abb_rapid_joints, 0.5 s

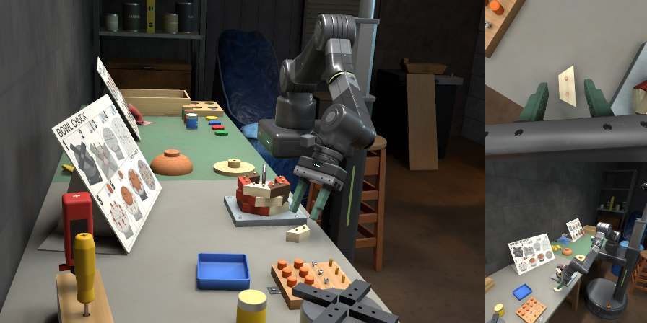R joints -86 72 47 -33 46 -108, 261 759 68, 41 28 -87, 56 -83 0, 48. Torso joints 475. Base. Camera 659 1884 527, -21 -94 -28, -98 20 5
MoveAbsJ [-85.5,72.4,47.1,-33.1,45.7,-108.4], vmax, fine, tool0;
g_MoveTo 48.0;
Set_torso [474.7];
Set_base [0.0,0.0,0.0];

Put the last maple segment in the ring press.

MoveAbsJ [-84.9,77.3,44.9,-34.6,43.2,-105.8], vmax, fine, tool0;
